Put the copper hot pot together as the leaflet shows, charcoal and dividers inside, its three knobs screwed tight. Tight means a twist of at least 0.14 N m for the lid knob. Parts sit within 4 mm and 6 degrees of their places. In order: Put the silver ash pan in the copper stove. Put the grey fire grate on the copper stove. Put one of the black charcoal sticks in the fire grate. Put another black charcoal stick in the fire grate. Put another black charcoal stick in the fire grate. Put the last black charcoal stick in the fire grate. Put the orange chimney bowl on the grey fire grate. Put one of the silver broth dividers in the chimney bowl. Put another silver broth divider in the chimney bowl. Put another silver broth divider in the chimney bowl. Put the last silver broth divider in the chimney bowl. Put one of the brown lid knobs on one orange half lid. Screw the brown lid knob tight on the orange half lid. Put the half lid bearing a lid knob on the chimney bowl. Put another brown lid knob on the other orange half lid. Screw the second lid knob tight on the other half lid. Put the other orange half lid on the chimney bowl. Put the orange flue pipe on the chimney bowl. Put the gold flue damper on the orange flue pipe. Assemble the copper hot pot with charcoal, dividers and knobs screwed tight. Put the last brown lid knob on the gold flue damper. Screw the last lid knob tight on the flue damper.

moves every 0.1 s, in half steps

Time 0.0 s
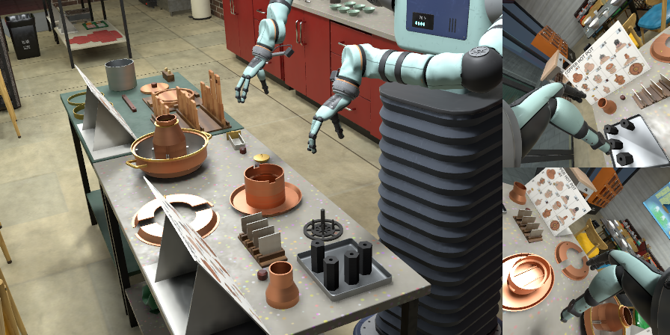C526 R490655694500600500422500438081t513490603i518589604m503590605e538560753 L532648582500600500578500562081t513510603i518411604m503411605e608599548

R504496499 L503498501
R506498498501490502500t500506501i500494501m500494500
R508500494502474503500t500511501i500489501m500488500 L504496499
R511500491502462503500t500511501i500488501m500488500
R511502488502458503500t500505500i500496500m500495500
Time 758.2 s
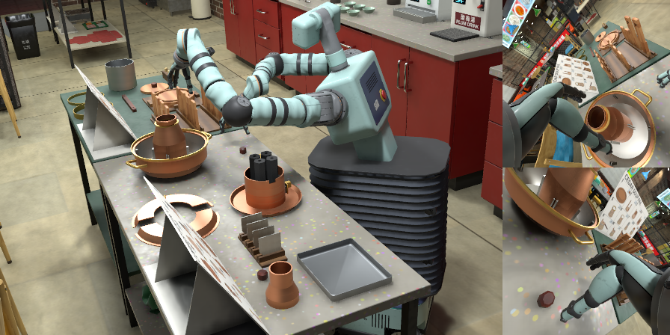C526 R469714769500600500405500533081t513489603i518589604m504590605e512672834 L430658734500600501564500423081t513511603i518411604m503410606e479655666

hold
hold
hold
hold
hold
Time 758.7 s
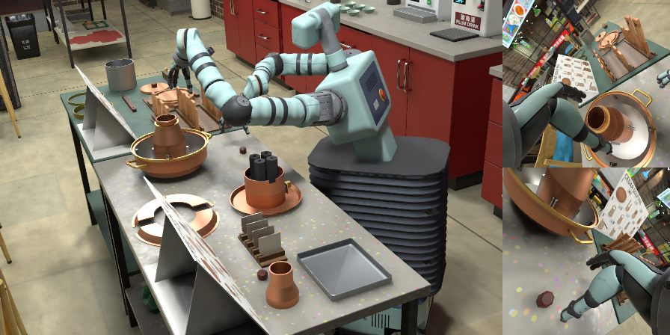C526 R469714769500600500406500533081t513489603i518589604m504590605e512672834 L430658734500600501564500423081t513511603i518411604m503410606e479655666

B503497500
B511488501
B519478501
B523473501
B521476501
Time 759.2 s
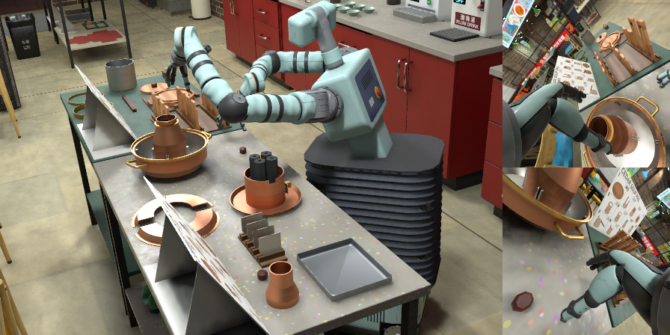C526 R466714777500600500405500533081t513489603i518589604m504590605e508673844 L427658742501600501564500423081t513511603i518411604m503410606e475655677

B512487501
hold
hold
hold
hold
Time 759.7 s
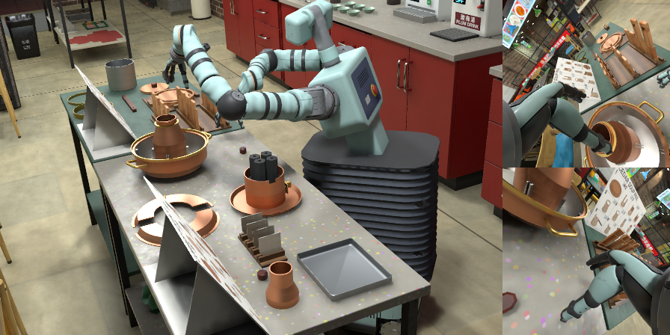C526 R464714782500600500405500532081t513489603i518589604m504590605e506672848 L426658746500600501564501424081t513511603i518411604m503410606e474655680

hold
hold
hold
hold
hold
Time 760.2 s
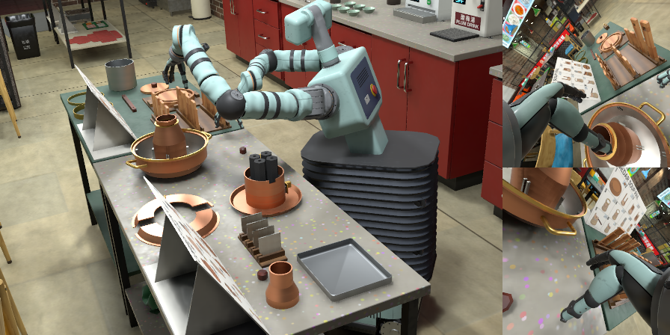C526 R464714783500600500405500532081t513489603i518589604m504590605e506672848 L425658748500600501564500424081t513511603i518411604m503410606e474655680

hold
hold
hold
hold
hold
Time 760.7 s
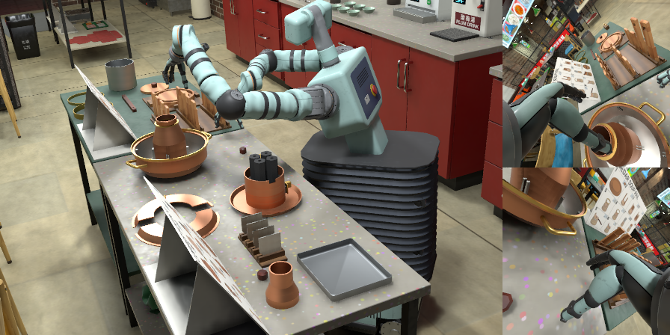C526 R464714783500600500405500532081t513489603i518589604m504590605e507672848 L425658748501600501564500424081t513511603i518411604m503410606e474655680

hold
hold
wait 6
B499501500
B493506500
B483515501
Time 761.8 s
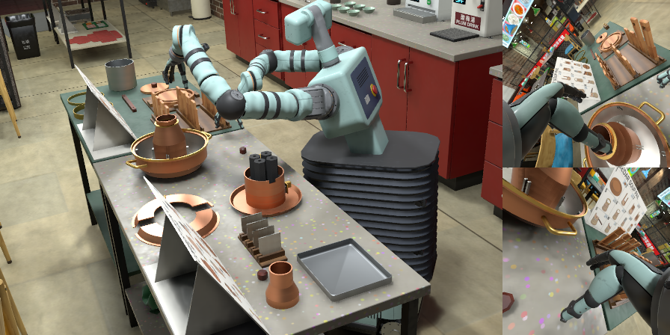C526 R464714782500600499405501532081t513489603i518589604m504590605e507672846 L425658747501600500564500424081t513511603i518411604m503410606e475655678

B476522501
B477522501
B484515501
hold
hold
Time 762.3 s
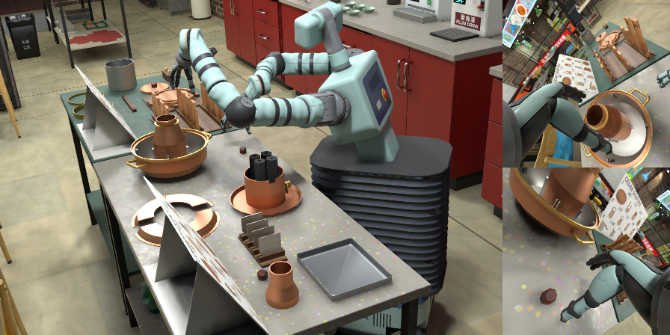C526 R470714768500600501405500532081t513489603i518589604m504590605e512673835 L432658733500600501565501424081t513511603i518411604m503410606e480655667

hold
hold
hold
hold
hold
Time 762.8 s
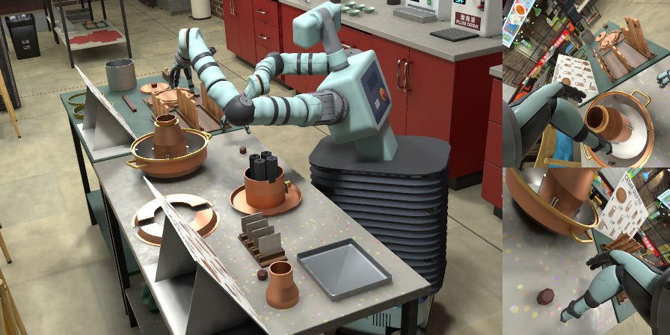C526 R470714769500600500405500532081t513489603i518589604m504590605e512672834 L432658734500600501565500424081t513511603i518411604m503410606e480655666

hold
hold
hold
hold
hold
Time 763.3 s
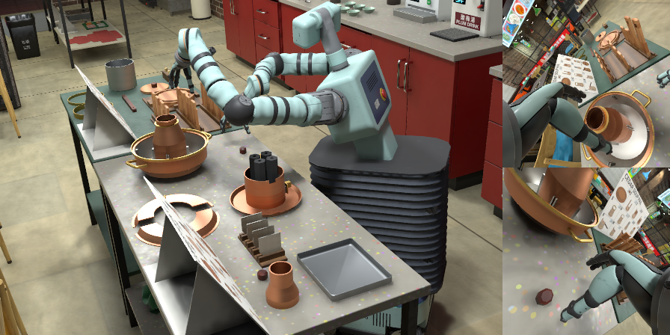C526 R470714770500600500405500532081t513489603i518589604m504590605e512672835 L431658734501600501565500424081t513511603i518411604m503410606e480655667

hold
B505495500
B516487499
B525480499
B526478499
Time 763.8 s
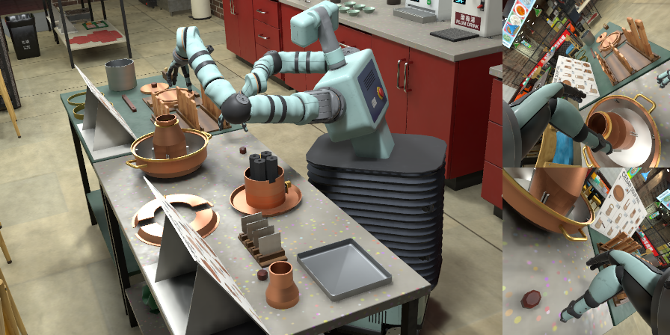C526 R466714777500600500405500532081t513489603i518589604m504590605e509673842 L428658741500600501565500424081t513511603i518411604m503410606e476655675

B519483499
hold
hold
hold
hold
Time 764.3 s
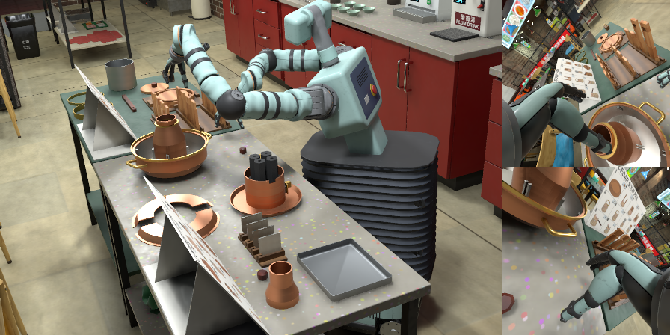C526 R464713782500600500405499532081t513489603i518589604m504590605e506672847 L426657746500600501564501424081t513511603i518411604m503410606e474655679

hold
hold
hold
hold
hold
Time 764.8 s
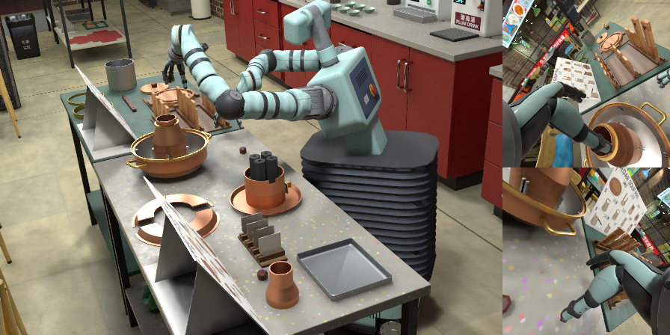C526 R463714783500600500405500532081t513489603i518589604m504590605e506672848 L425658748500600501564500424081t513511603i518411604m503410606e474655680

hold
hold
hold
hold
hold
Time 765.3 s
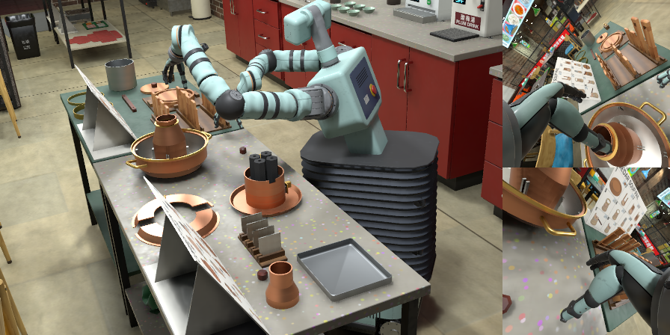C526 R463714783500600500405500532081t513489603i518589604m504590605e506672848 L425658748501600500564500424081t513511603i518411604m503410606e474655680

hold
hold
hold
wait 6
B497503500
B489512500
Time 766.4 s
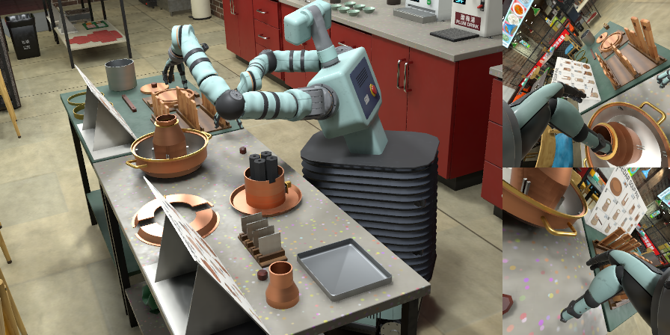C526 R464714782500600499405500532081t513489603i518589604m504590605e506672847 L425658747501600500564500424081t513511603i518411604m503410606e474655679

B479522500
B474526500
B476524500
B485515500
hold
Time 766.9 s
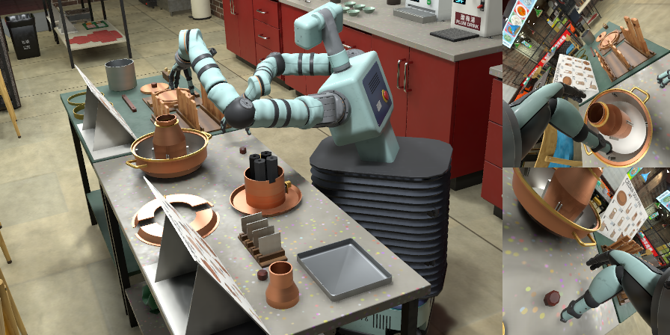C526 R470713766500600501405499532081t513489603i518589604m504590605e512672832 L432658730500600501565501424081t513511603i518411604m503410606e480655665

hold
hold
hold
hold
hold
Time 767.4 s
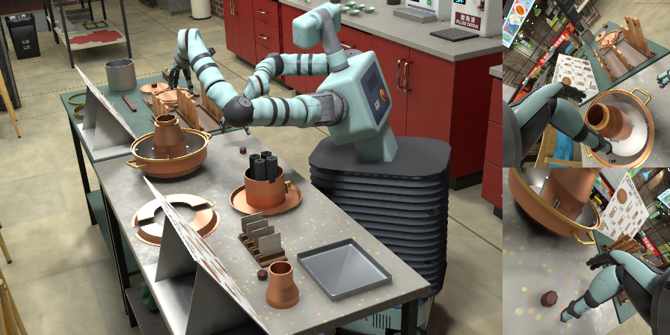C526 R470714767500600500405500532081t513489603i518589604m504590605e512672832 L431658732500600501564500424081t513511603i518411604m503410606e480655664

hold
hold
hold
hold
hold
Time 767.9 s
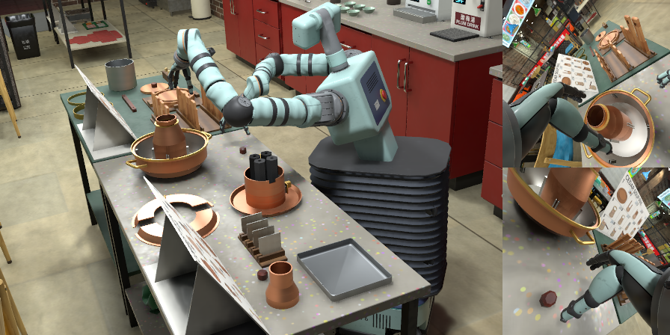C526 R469714768500600500405500532081t513489603i518589604m504590605e512672832 L431658732501600501564500423081t513511603i518411604m503410606e480655665

hold
hold
B502498500
B510489499
B521479499
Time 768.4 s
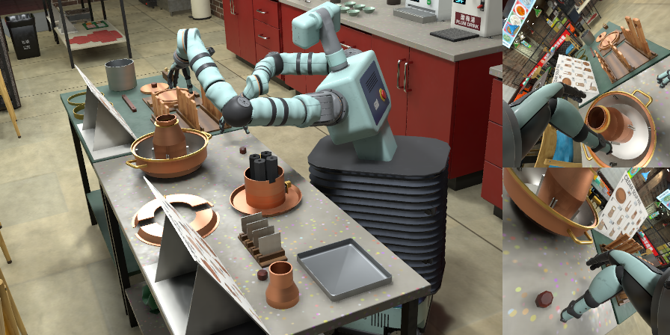C526 R468713771500600501405500532081t513489603i518589604m504590605e511672835 L430658735500600501564501423081t513511603i518411604m503410606e478655667

B526474499
B525475499
B517483499
hold
hold
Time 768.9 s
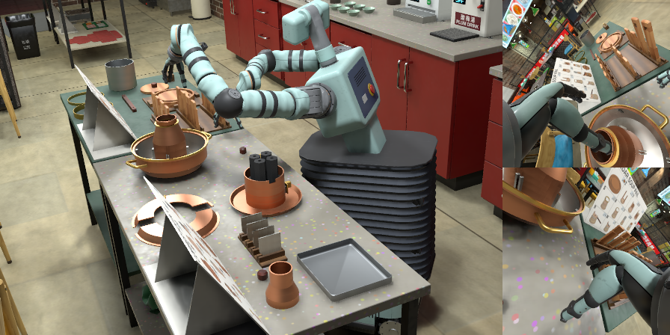C526 R463714785500600499406500533081t513489603i518589604m504590605e506672849 L424658750501600500564500423081t513511603i518411604m503410606e473655681

hold
hold
hold
hold
hold
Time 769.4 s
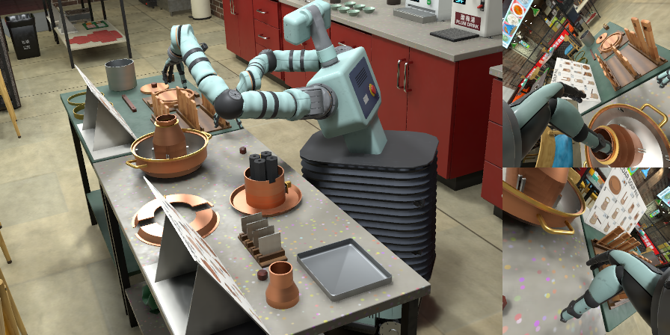C526 R463714785500600500406500533081t513489603i518589604m504590605e506672849 L424658750501600500564500423081t513511603i518411604m503410606e473655681

hold
hold
hold
hold
hold
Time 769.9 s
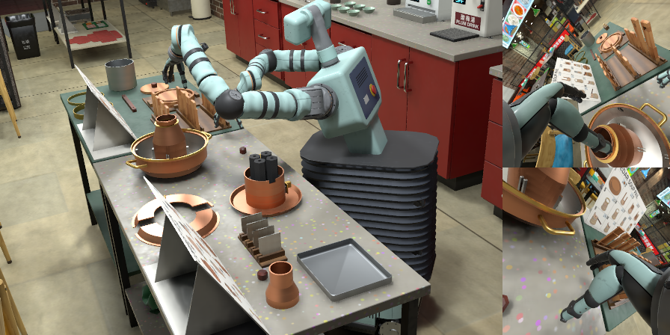C526 R463714784500600500406500533081t513489603i518589604m504590605e506672848 L424658749501600500564500423081t513511603i518411604m503410606e473655681

hold
hold
hold
hold
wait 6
B499501500
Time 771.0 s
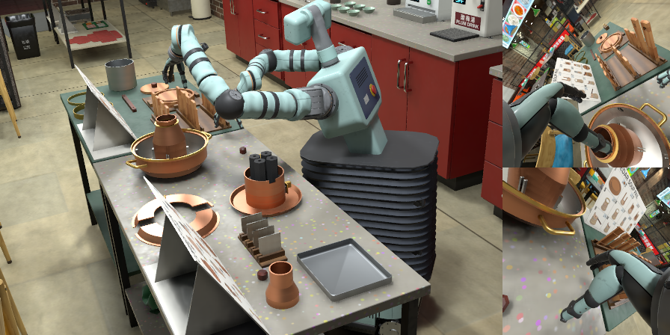C526 R463714784500600500406500533081t513489603i518589604m504590605e506672848 L424658749501600501564500423081t513511603i518411604m503410606e473655681

B492507501
B481517502
B474524503
B474523504
B482516503
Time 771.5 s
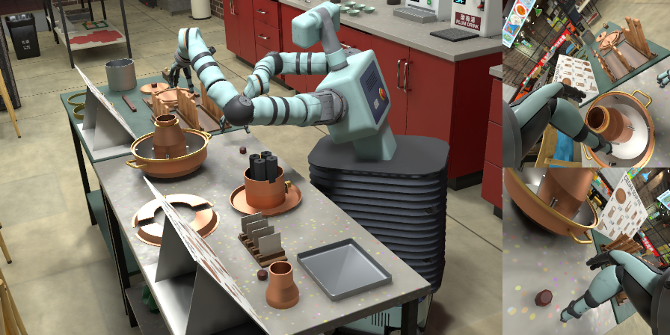C526 R470713768500600501405499532081t513489603i518589604m504590605e511672835 L432657732500600501565501424081t513511603i518411604m503410606e480655667

hold
hold
hold
hold
hold
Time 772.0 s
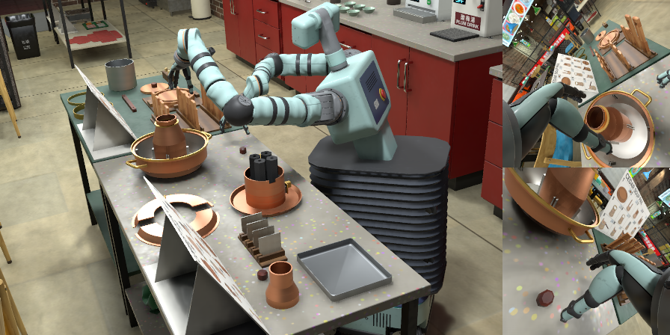C526 R469714769500600500405500532081t513489603i518589604m504590605e512672834 L431658733501600500565500424081t513511603i518411604m503410606e480655666

hold
hold
hold
hold
hold
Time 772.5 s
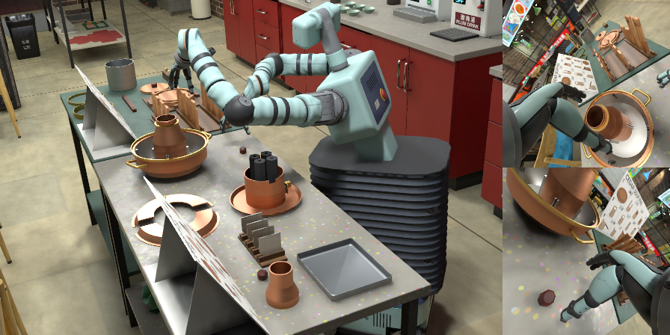C526 R470714769500600500405500532081t513489603i518589604m504590605e512672833 L431658733501600500565500424081t513511603i518411604m503410606e480655665

hold
hold
hold
B506494500
B516485500
